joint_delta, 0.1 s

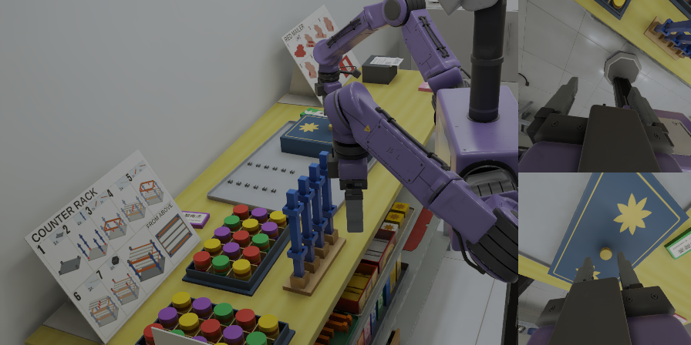R joints 156 33 -37 89 5 -62 -45, 400 -605 121, 0 0 -100, 37 -93 0, 45. L joints 169 71 52 120 6 -145 105, 332 301 348, 0 0 -100, -1 -100 0, 94. Torso joints 740. Base. Camera 327 1344 1035, 15 -86 -49, -99 -11 -11

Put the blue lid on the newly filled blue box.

R500503496495500498499500 B500500500
